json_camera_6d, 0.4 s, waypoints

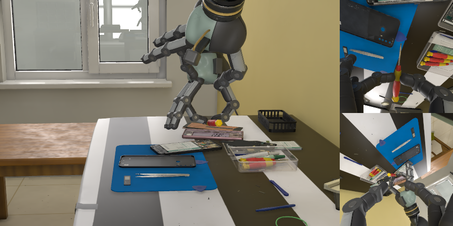R 62 -62 845, -9 62 78, -90 -38 20, 29, tips 0 -24 145, 23 103 129, 0 23 146, -23 103 129. L 80 23 1039, -3 100 -4, 96 4 27, 6, tips 0 15 129, 23 -79 145, 0 -9 131, -23 -80 144. Base. Camera 1051, 0 -97 -22
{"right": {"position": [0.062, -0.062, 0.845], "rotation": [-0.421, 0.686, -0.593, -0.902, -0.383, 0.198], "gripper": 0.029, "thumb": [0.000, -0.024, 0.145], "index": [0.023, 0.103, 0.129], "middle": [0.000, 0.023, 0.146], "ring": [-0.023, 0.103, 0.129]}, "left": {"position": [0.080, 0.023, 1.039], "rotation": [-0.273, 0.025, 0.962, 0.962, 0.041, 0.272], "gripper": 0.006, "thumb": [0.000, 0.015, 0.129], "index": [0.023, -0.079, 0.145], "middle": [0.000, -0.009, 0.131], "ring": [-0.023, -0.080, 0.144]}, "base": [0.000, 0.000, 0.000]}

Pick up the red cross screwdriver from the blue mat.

{"right": {"position": [0.069, -0.079, 0.883], "rotation": [-0.677, 0.564, -0.473, -0.730, -0.600, 0.328], "gripper": 0.029, "thumb": [0.000, -0.024, 0.145], "index": [0.023, 0.103, 0.129], "middle": [0.000, 0.023, 0.146], "ring": [-0.023, 0.103, 0.129]}, "left": {"position": [0.080, -0.007, 1.073], "rotation": [-0.160, 0.295, 0.942, 0.987, 0.031, 0.158], "gripper": 0.000, "thumb": [0.000, 0.009, 0.126], "index": [0.023, -0.079, 0.145], "middle": [0.000, 0.000, 0.125], "ring": [-0.023, -0.080, 0.145]}, "base": [0.000, 0.000, 0.000]}
